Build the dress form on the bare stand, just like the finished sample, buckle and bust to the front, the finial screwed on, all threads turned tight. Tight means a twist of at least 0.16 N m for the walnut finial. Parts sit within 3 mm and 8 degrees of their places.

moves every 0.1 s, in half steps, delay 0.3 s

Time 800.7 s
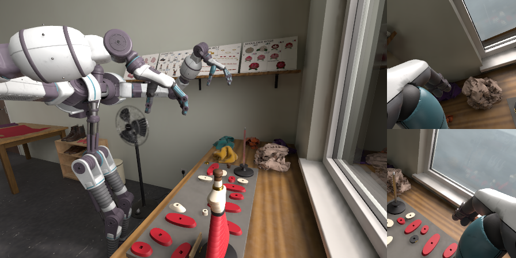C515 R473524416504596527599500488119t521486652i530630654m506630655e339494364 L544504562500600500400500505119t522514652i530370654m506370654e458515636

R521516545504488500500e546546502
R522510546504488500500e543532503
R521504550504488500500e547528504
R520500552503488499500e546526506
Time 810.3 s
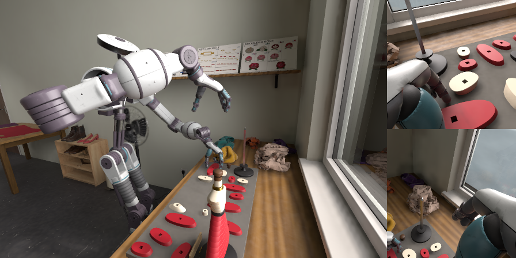C515 R518529451496594534599500511119t521486652i530630654m506630655e399517377 L529639520483592465410500543046t522488653i522396654m508446593e456594650

L496506500t499494500i500506500
L496504500i500506500
hold
Lt500495500i500505500
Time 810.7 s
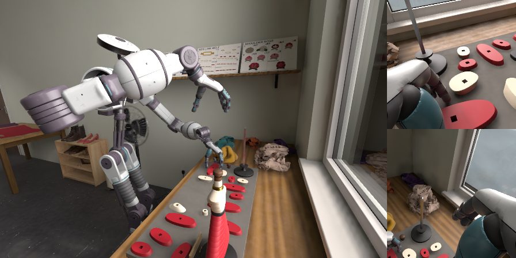C515 R518530451496594534599500511119t521486652i530630654m506630655e399517377 L529639520483592465410500543046t522487653i522396654m508446593e456594650

L500504500i500505500
L500502500i500505500
Lt500495500i500505500
Lt500495500i500505500
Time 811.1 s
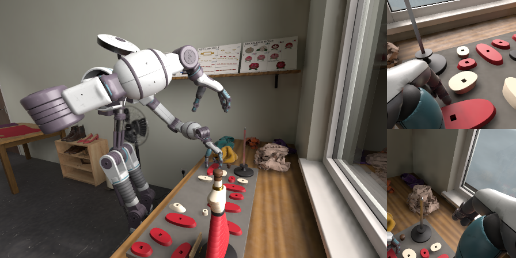C515 R518529451496594534599500511119t521486652i530630654m506630655e399517377 L528638520483592465410500544041t521485653i522401654m508446593e455594650

Li500505500
Li500499500
Lt500495500
Lt499495500
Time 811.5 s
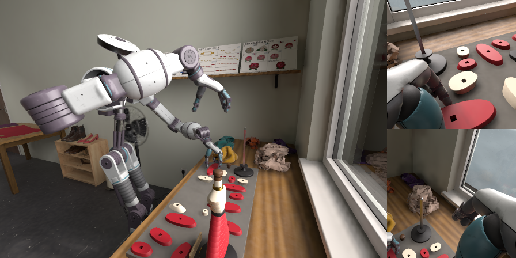C515 R518529451496594534599500511119t521486652i530630654m506630655e399517377 L528638520483592465410500544036t522482653i522405655m508446593e455594650

hold
Lt499495500
L503502499t500494500
hold
Lt499496499i500503500
Lt500490498i501510499m500500497
Lt500484497i502516498m500501496
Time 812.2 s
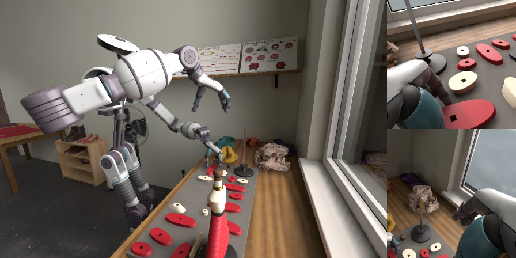C515 R518529451496594534599500511119t521486652i530630654m506630655e399517377 L528638520483592465410500544034t522479654i522404655m508446593e455594650

Lt501483497i502517497m500500496
Lt501482497i502518497m500500496
Lm500500496
L500498500m500500496
L500490500m500500496
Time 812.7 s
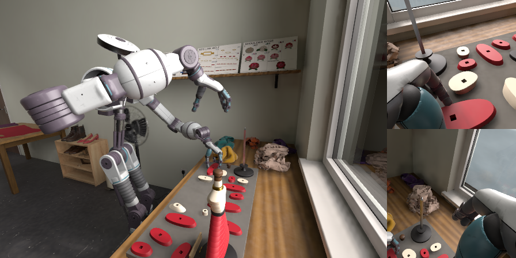C515 R518529451496594534599500511119t521486652i530630654m506630655e399517377 L528638520483592465410500543030t522477653i522406654m509446589e455594650

L500478500
L501468503500498500500m500500496
L502462505500494500500
L507450514500488500500
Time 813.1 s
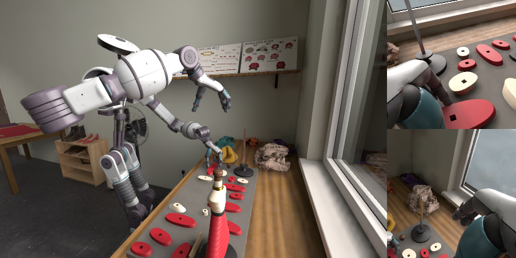C515 R518529451496594534599500511119t521486652i530630654m506630655e399517377 L528637520483592465410500543030t522477653i521406654m509446584e455594650

L509436522500482500500m500499498
L516418532500472500500
L519410535500466500500e507490508
L522408537500464500500e512488503
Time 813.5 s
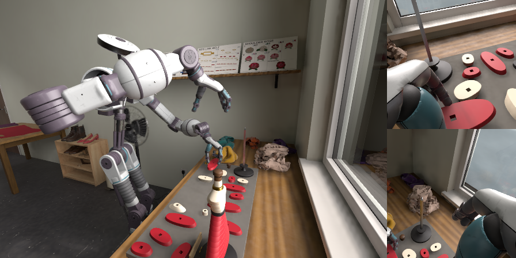C515 R518529450496594534599500511119t521486652i530630654m506630655e399517377 L529630521485592464408500539030t522477653i521406654m509446580e456593651

L524410538502462501500e515490496
L523416535502462501500e517494488
L524420534502462501500e522494482
L524424534502462501500e526494477
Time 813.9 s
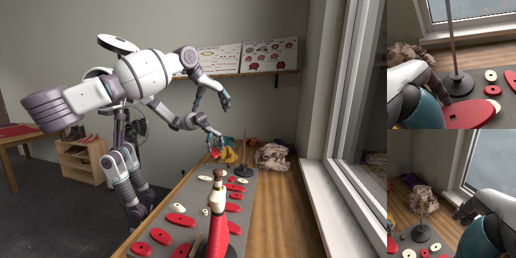C515 R518529451496594534599500511119t521486652i530630654m506630655e399517377 L534610529494592461401500515031t522477653i521406654m509445579e457591653

L525424532502462501500e533492473
L526426530502460501500e537490469
L528428529502460501500
L531428528503462499500
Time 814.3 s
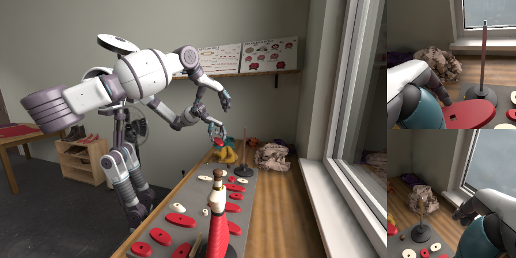C515 R518529450496594534599500511119t521486652i530630654m506630655e399517377 L539594537505592460401500488031t522477653i521406654m509445579e460590650

L531432528503462499500
L534432525502462501500
L540430523502460501500
L547434518502460501500e558462448
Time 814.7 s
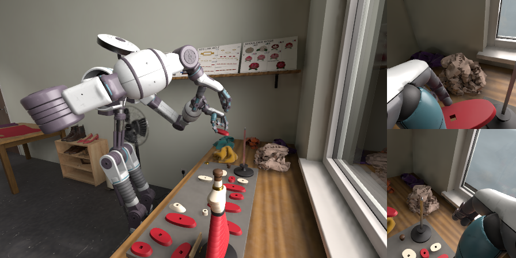C515 R518529451496594534599500511119t521486652i530630654m506630655e399517377 L545579543515592463408500462031t522477653i521406654m509445579e467588644

L552440512502462501500e564450455
L552454498503468499500e574412493
L546470487504474502500e580378523
L543482474502476501500e581358525
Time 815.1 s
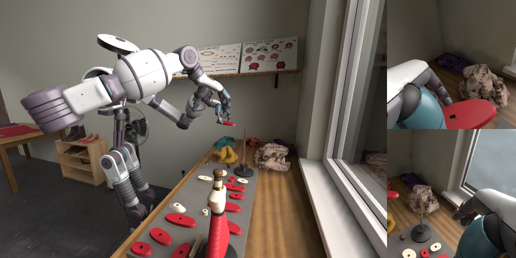C515 R518529451496594534599500511119t521486652i530630654m506630655e399517377 L554566548524592468422499438031t522477653i521406654m509445579e477583634

L540494457500474500500e576360499
L536506439500472500500e572366470
L531506422500470500500e569364440
L524506412501468503500e561370418
